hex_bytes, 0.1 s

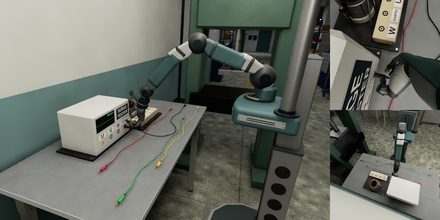R -192 507 1111, -67 66 -35, 41 72 57, 11, tips 17 29 106, 17 66 107, 6 44 75. Base. Camera 572, 1 34 94, 100 -2 0

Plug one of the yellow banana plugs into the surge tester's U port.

7937E977A81A7D979FE2F8008008007FC7F2803800800800800800800
